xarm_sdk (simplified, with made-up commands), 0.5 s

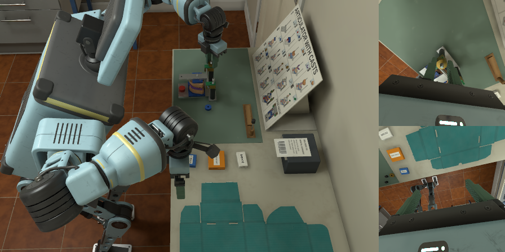R 375 -328 278, 0 0 -100, 0 -100 0, 110. L 498 292 111, 1 1 -100, 63 -77 0, 26. Base. Camera 397 -911 1206, 0 63 -78, 100 -2 -1
right.set_servo_cartesian([375.2, -327.8, 277.6, 180.0, -0.1, 0.0])
right.set_gripper_position(850)
left.set_servo_cartesian([498.3, 291.9, 111.2, -179.8, -1.0, 39.4])
left.set_gripper_position(199)
base.move(0.0, 0.0, 0.0)

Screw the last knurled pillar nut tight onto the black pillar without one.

left.set_servo_cartesian([497.7, 291.0, 122.2, -179.8, -1.0, 39.5])
left.set_gripper_position(265)
base.move(0.0, 0.1, 0.0)
